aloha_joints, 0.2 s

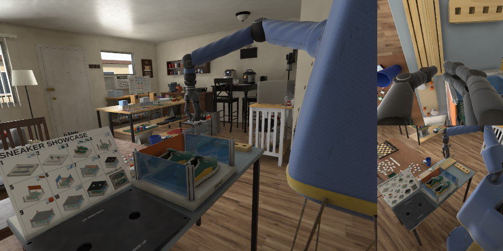R joints 114 37 -131 81 -69 25 -43, 877 -387 220, -5 2 -100, -99 10 6, 11, tips 0 -18 177, 15 16 178, -15 16 178. Torso joints 740. Base. Camera 55 610 476, 64 -74 -23, -76 -65 -4
[1.993, 0.640, -2.286, 1.416, -1.201, 0.443, -0.750, 0.07, 0.000, -0.018, 0.177, 0.015, 0.016, 0.178, -0.015, 0.016, 0.178, 0.740, 0.000, 0.000, 0.000]

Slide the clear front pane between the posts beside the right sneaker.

[1.964, 0.644, -2.299, 1.326, -1.206, 0.438, -0.957, 0.07, 0.000, -0.018, 0.177, 0.015, 0.016, 0.178, -0.015, 0.016, 0.178, 0.741, 0.000, 0.000, 0.000]
